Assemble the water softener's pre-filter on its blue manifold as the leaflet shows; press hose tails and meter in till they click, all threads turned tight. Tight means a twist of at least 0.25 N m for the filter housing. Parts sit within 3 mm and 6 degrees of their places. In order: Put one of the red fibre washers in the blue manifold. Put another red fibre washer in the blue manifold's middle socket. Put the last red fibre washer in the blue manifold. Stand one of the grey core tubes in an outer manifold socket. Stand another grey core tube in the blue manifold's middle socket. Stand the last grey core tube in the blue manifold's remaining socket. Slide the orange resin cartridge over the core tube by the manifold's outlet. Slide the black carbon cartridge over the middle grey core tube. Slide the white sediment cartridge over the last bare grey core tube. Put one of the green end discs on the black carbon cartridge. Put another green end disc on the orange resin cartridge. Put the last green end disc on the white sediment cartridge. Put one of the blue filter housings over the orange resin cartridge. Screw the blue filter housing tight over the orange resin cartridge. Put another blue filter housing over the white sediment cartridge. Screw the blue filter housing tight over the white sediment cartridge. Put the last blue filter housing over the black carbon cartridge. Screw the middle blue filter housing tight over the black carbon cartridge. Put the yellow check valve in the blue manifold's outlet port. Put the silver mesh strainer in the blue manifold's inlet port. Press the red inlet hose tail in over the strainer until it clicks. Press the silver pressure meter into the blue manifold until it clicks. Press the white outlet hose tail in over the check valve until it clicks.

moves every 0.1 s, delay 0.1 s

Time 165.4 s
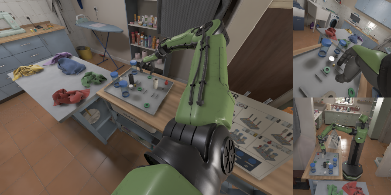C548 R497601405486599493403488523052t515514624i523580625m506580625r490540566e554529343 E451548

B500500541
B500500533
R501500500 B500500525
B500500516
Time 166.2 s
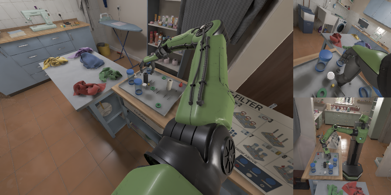C548 R498601405486599493403488523052t515514624i523580625m506580625r490540566e551529344 E451548

hold
hold
R500504500e500505500
R500512500e500513500
R500521500e500520500
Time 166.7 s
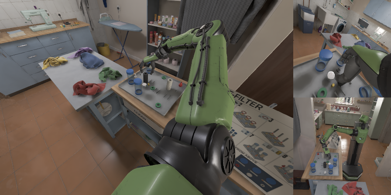C548 R498601405486599493403488523052t515514624i523580625m506580625r490540566e552529344 E451548

R500525500e500523500
R500524500e500523500
R499518500e500520500
R499510500e499512500
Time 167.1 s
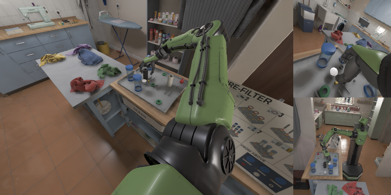C548 R498602405486599493403488523052t515514624i523580625m506580625r490540566e552528344 E451548

hold
hold
hold
hold
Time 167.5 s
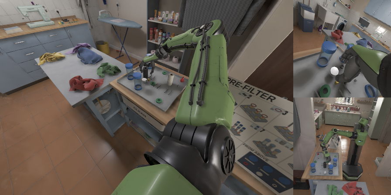C548 R498601405486599493403488523052t515514624i523580625m506580625r490540566e551529344 E451548

R497493509501503497500
R494485518502507495500
R493481524503510493500
R495484527503512493500
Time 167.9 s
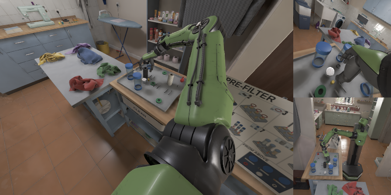C548 R496597410490599495405492529052t515514624i523580625m506580625r490540566e548527344 E451548

R497488526503512493500
R498492523502511495500
R499499516501509496500
R499505509501506498500
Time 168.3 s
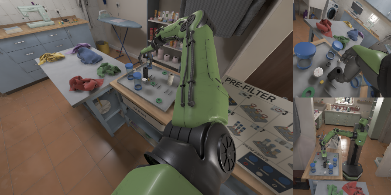C548 R495593421498600499410499544052t515514624i523580625m506580625r490540566e539524346 E451548

R499506504501504499500
R500503501
R500501500
hold
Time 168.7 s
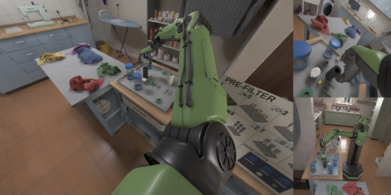C548 R495595422500600500413500549052t515514624i523580625m506580625r490540566e536525347 E451548

hold
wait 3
R500509500500503500500
R499518499500505500500
R500523499500507500500
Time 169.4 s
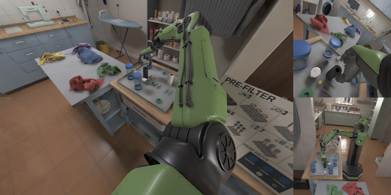C548 R495598422500600500414500552052t515514624i523580625m506580625r490540566e537526347 E451548

R500520500500507500500
R500512500
hold
hold
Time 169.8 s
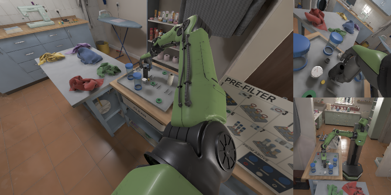C548 R495604422500600500418500557052t515514624i523580625m506580625r490540566e537527347 E451548

hold
Rt500509500i500492500m500492500
Rt500512500i500488500m500488500
Rt500512500i500488500m500489500
Rt500504500i500499500m500498500
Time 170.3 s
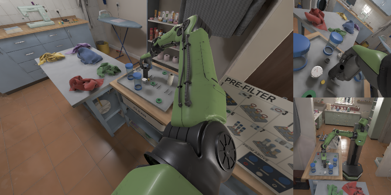C548 R495604422500600500418500557034t515522624i524571625m506571625r490540566e537527347 E451548

Rt501510498i499497499m500497498r500500497
Rt502518495i499494498m500493497
Rt501518495i499492498m500492497r500500497
Rt501518495i499489498m500489497r500500497
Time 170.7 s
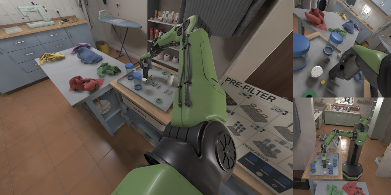C548 R495604422500600500418500557030t516526624i523571625m506571625r490540563e537527347 E451548

hold
Rr500500497
Rr500501497
R500494500500498500500
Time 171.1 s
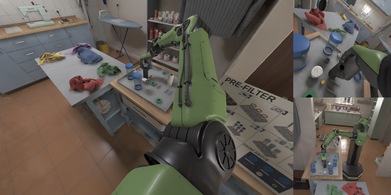C548 R495604422500600500418500557030t516525624i524570625m506570625r490540560e537527347 E451548

R499485500500495500500i499491498r500501497
R496477498500493500500
R492475495500491500500
R486472490499490500500r500501499
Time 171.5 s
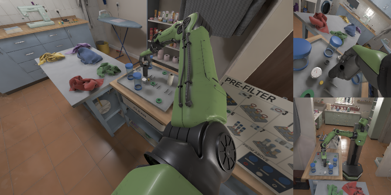C548 R494597422500600500414500550030t516525624i524570625m506570625r490542557e536525347 E451548

R479468485499488500500
R476465481499486500500
R475463478499486500500
R476463476499487500500
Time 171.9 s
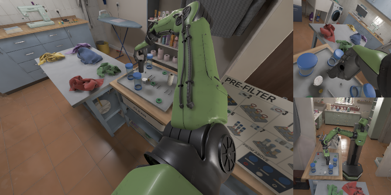C548 R484582414500600499405500531030t516525624i524570625m506570625r490543556e532517344 E451548

R478463475499487499500
R481467477499488499500
R486473481499491499500
R492483487499494499500
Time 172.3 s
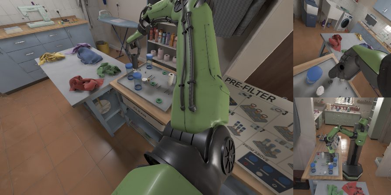C548 R477569406501600498401502516030t516525624i524570625m506570625r490543556e529511342 E451548

R497493494
hold
hold
hold
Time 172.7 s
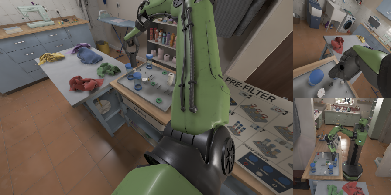C548 R475567404502600497401503512030t516525624i524570625m506570625r490543556e528508340 E451548

B500500496
B500500488
B500500478
B500500469
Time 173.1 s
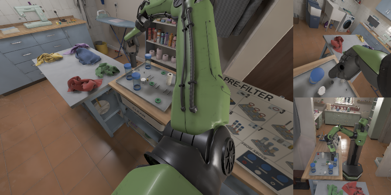C548 R475567404502600497401503512030t516525624i524570625m506570625r490543556e527508340 E451548

R502499500 B500500461
Rt500518495 B500500453
B500500446
B500500439
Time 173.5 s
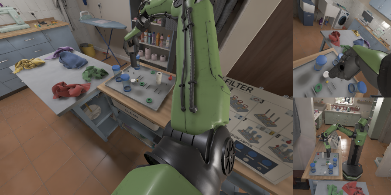C548 R476566404502600497401503512030t515525624i524570625m506570625r490543556e526508341 E451548

B500500434
R501499500 B500500428
B500500424
B500500420
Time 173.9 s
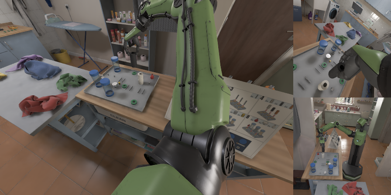C548 R476566404502600497401503512030t515525624i524570625m506570625r490543556e525508341 E451548

B500500418
B500500416
B500500415
B500500415
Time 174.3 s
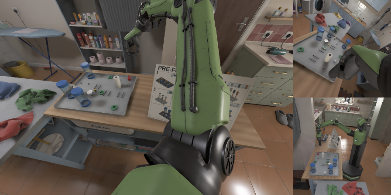C548 R476566404502600497401503512030t515525624i524570625m506570625r490543556e525508341 E451548

B500500417
B500500419
B500500422
B500500427
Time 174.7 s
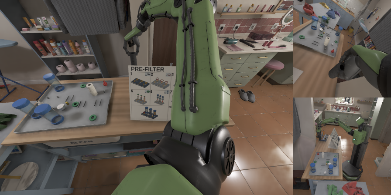C548 R476566404502600497401502512030t515525624i524570625m506570625r490543556e525508341 E451548

B500500432
B500500438
B500500444
R499500499 B500500452
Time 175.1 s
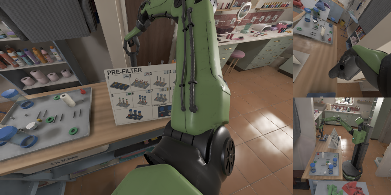C548 R476566404502600497401502512030t515525624i524570625m506570625r490543556e526508341 E451548

B500500459
B500500467
B500500476
R498499499 B500500486
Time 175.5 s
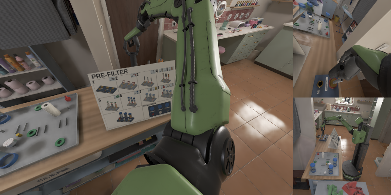C548 R476567404502600497401502512030t515525624i524570625m506570625r490543556e527508341 E451548

B500500494
hold
R499500500
hold
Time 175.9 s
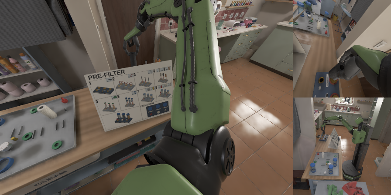C548 R476566404502600497401503512030t515525624i524570625m506570625r490543556e528508340 E451548

hold
hold
R507496508500504501500
R516492518500508501500
R524491527501511501500
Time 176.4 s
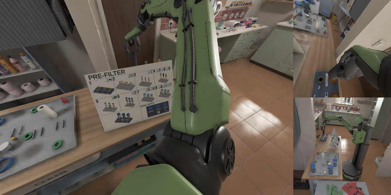C548 R477565406501600497401502516030t515525624i524570625m506570625r490543556e529509341 E451548

R527493531501513501500
R529494531502515501500
R528495530502515500500
R524498525502513500500
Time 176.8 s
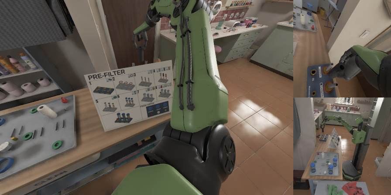C548 R490562420499600499407500538030t515525624i524570625m506570625r490543556e530515344 E451548

R518502518501510500500
R512506512501507499500
R506509506500504499500
R502507503
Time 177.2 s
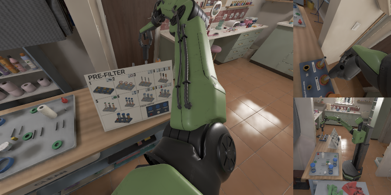C548 R496564425500600500412500547030t515525624i524570625m506570625r490543556e530519345 E451548

hold
R500500500
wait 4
R500499500
hold
R500500500
hold
hold
hold
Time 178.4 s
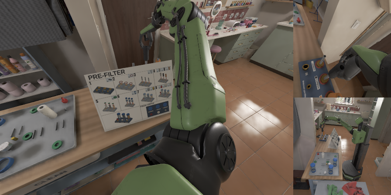C548 R496566426500600500412500548030t515525624i524570625m506570625r490543556e530519346 E451548

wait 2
R500501499499501500500
R500503499499501501500
R500503499
hold
R500502499
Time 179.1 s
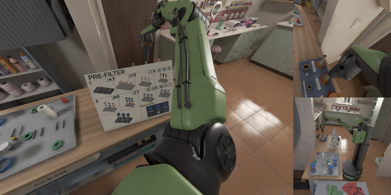C548 R497567426499600499413500549030t515525624i524570625m506570625r490543556e531520346 E451548

R500504499
R500505500
R500505500
hold
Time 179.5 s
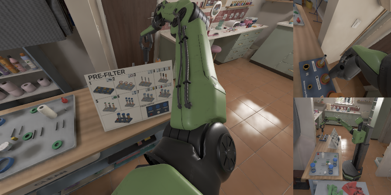C548 R497568426499600499413500549030t515525624i524570625m506570625r490543556e531520346 E451548

hold
hold
R500509500
R500518500
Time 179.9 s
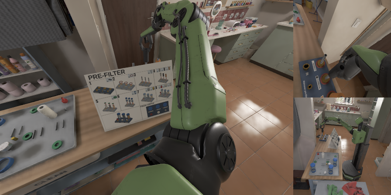C548 R497569426499600499413500549030t515525624i524570625m506570625r490543556e531520346 E451548

R500523500500501500500
R500521500
R500521499500502500500
R500521499500502500500
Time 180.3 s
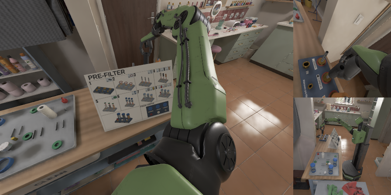C548 R497579426499600499413500550030t515525624i524570625m506570625r490543556e533522346 E451548

R500522500500503500500
R500522500500503500500
R499520500500503500500
R499517500500503500500
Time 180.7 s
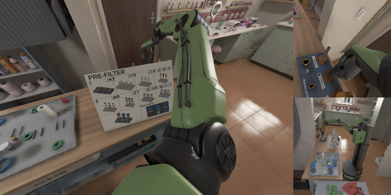C548 R497587426499600499415500553030t515525624i524570625m506570625r490543556e534524347 E451548

R500513500500503500500
R500510500500503500500
R500505500
hold
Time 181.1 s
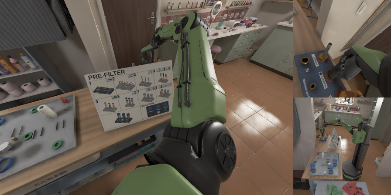C548 R497593426499600499418500557030t515525624i524570625m506570625r490543556e535525347 E451548

hold
R500500499t501513497i499493498m500492498
Rt500505499i500497499m500497499
Rt500499500i500501500m500501500
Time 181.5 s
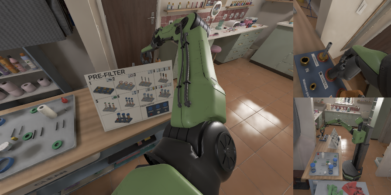C548 R497594426499600499418500557030t515525624i524570625m506570625r490543556e535525347 E451548

Rt500498500i500502500m500502500
Rt500497500i500504500m500503500
Rt500496500i500504500m500504500
Rt500493500i500507500m500507500r500498504
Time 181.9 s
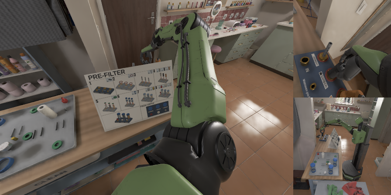C548 R497594426499600499418500557037t515521624i524573625m506573625r490543556e535525347 E451548

Rt500494500r500499505
Rr500500506
Rt500498500r500499506
hold
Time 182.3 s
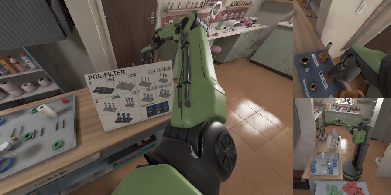C548 R497594426499600499418500557049t515515624i524579625m506579626r490542562e535525347 E451548

Rr500499503
hold
hold
R499487499500497500500t500499500i500501500m500501500
R496476497501494501500
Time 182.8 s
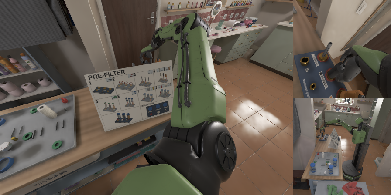C548 R497592425499600499417500556050t515514624i524579625m506580626r490540566e535525347 E451548

R489475493501492501500t500499500
R482481487501491501500
R471484480500489501500
R464486473500488501500
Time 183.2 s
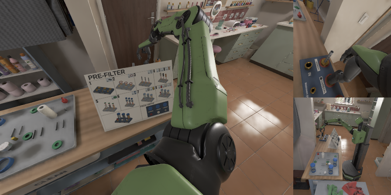C548 R489583420498600500410498544051t515514624i524580625m507580626r490540566e534520345 E451548

R463492469500487500500
R468500468500488499500
R478511472499490498500
R487519478499493498500
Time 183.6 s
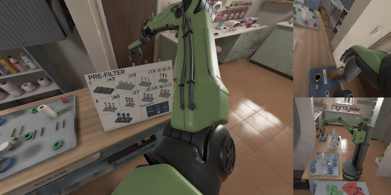C548 R476583408499600499404500528051t515514624i524580625m507580626r490540566e531514343 E451548

R494525482499494498500
R497526485499495498500
R500517491
R500506497500499499500
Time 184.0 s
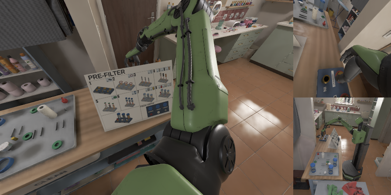C548 R474593402502600498402503521051t515514624i524580625m507580626r490540566e530515344 E451548

hold
hold
B500500502
B500500510
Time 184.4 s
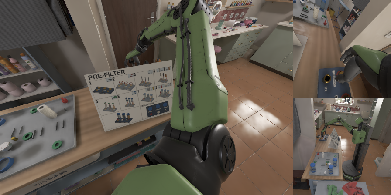C548 R474593402503600498402503521051t515514624i524580625m507580626r490540566e530515344 E451548

B500500522
R499499499 B500500535
R498499499 B500500546
R498500499 B500500556
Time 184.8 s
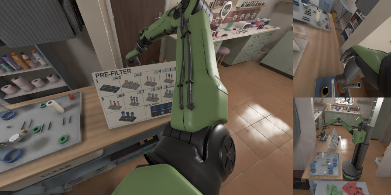C548 R474593402503600498402503521051t515514624i524580625m507580626r490540566e532515343 E451548

B500500564
R499500499 B500500570
B500500575
R499499499 B500500579
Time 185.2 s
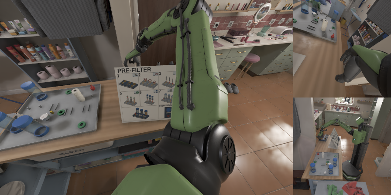C548 R474593402503600498402503521051t515514624i524580625m507580626r490540566e533515343 E451548

B500500581
B500500580
B500500578
B500500574
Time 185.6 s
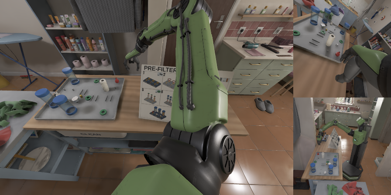C548 R473593402503600498402503521051t515514624i524580625m507580626r490540566e533514343 E451548

B500500568
B500500561
B500500552
R501500500 B500500542
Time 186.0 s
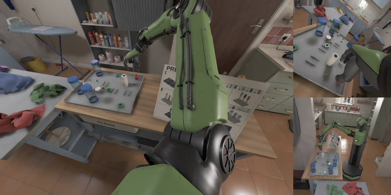C548 R474593402503600498402503521051t515514624i524580625m507580626r490540566e532514343 E451548

B500500530
R502500500 B500500518
B500500507
R502500500
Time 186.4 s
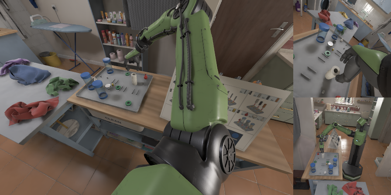C548 R474593402503600498402503521051t515514624i524580625m507580626r490540566e530515344 E451548

hold
hold
hold
R500503498501500501500
R501505497502501503500
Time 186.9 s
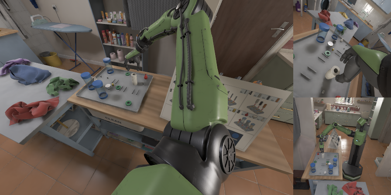C548 R474593402503600498402503521051t515514624i524580625m507580626r490540566e530515344 E451548

R501504498
hold
hold
hold
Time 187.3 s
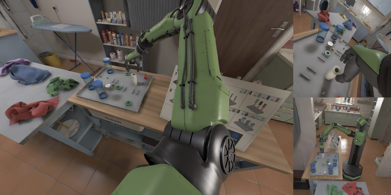C548 R474594402500600500402500522051t515514624i524580625m507580626r490540566e533515344 E451548

hold
R500500499
hold
hold
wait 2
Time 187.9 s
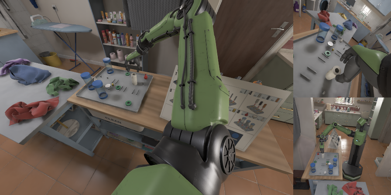C548 R474594401500600500402500522051t515514624i524580625m507580626r490540566e533515344 E451548

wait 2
R499509500500503500500
R499519500500507500500
R500523500500509500500
R500520500500508500500
